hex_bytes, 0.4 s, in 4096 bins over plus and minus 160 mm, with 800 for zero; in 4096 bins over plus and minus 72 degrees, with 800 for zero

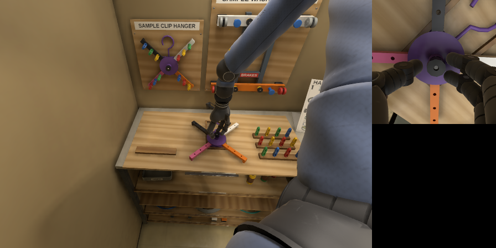R 157 646 639, -1 100 0, 77 0 64, 33, tips 0 -29 176, 15 27 178, -15 27 178. Base. Head -32 41. Camera 1544, 0 67 74, 100 0 0

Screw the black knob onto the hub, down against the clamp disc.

7F380D8098037FE675E0B8008448008007B68018007B4800800800800800800
